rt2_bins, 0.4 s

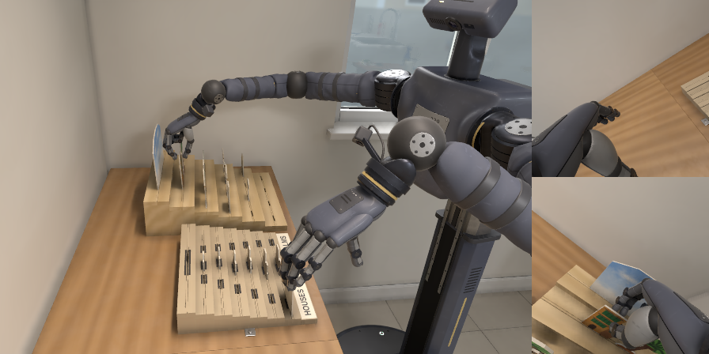R 675 -406 1028, 0 0 -100, 99 -15 0, 16, tips 15 32 124, 24 62 125, 6 63 125, -10 40 66, -22 39 60. L 557 352 1163, 0 0 -100, -100 0 0, 96, tips 15 12 123, 21 -106 124, 4 -106 125, -13 -107 122, -28 -104 102. Base. Camera 807 781 1549, -30 -84 -45, -95 31 6

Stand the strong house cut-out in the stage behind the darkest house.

0 128 128 121 128 128 128 250 128 131 128 128 123 128 128 123 128 128 128 128 128 128 128 128 128 128 128 128 128 0 128 128 128 128 128 128 128 128 128 128 128 128 128 128 128 128 128 128
